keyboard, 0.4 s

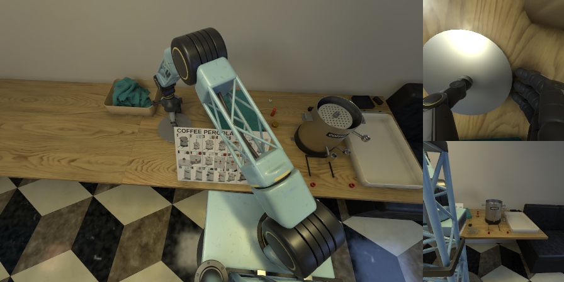R -223 901 696, 0 100 -2, -11 2 99, 93, tips 0 -61 176, 30 53 178, 0 55 178, -30 54 178. Base. Camera 926, 0 86 51, 100 0 0

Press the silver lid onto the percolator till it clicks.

> x22 thumb 0 16 0 index 0 -1 0
